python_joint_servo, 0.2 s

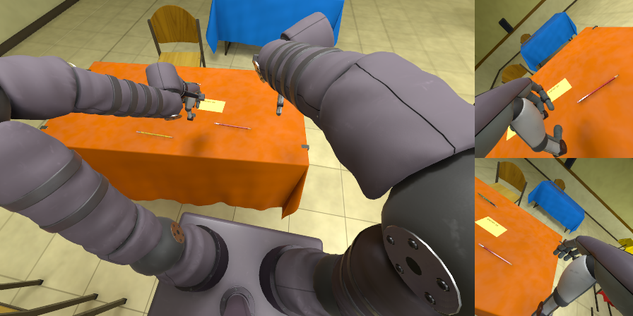R joints -95 30 -69 113 -13 33 37, 533 -27 275, 0 0 -100, 100 0 0, 114, tips 15 -24 137, 21 109 141, 4 109 141, -13 110 136, -28 111 118. L joints 35 5 30 135 -85 15 67, 537 274 140, -1 0 -100, -100 0 1, 17, tips 15 -17 121, 16 -64 122, 7 -35 79, -9 -32 69, -22 -31 62. Torso joints 417. Camera 38 14 696, 51 10 -86, 19 -98 0
right.servo_j([-1.657, 0.522, -1.205, 1.967, -0.225, 0.573, 0.652])
right.gripper.move(0.114)
right.move_thumb(0.015, -0.024, 0.137)
right.move_index(0.021, 0.109, 0.141)
right.move_middle(0.004, 0.109, 0.141)
right.move_ring(-0.013, 0.110, 0.136)
right.move_little(-0.028, 0.111, 0.118)
left.servo_j([0.615, 0.085, 0.528, 2.354, -1.486, 0.261, 1.165])
left.gripper.move(0.017)
left.move_thumb(0.015, -0.017, 0.121)
left.move_index(0.016, -0.064, 0.122)
left.move_middle(0.007, -0.035, 0.079)
left.move_ring(-0.009, -0.032, 0.069)
left.move_little(-0.022, -0.031, 0.062)
torso.move(0.417)

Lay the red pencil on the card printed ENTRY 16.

right.servo_j([-1.656, 0.521, -1.204, 1.965, -0.225, 0.575, 0.652])
left.servo_j([0.604, 0.260, 0.591, 2.316, -1.832, 0.385, 1.515])
left.move_thumb(0.015, -0.018, 0.122)
left.move_index(0.015, -0.066, 0.123)
left.move_middle(0.007, -0.035, 0.080)
left.move_ring(-0.009, -0.032, 0.070)
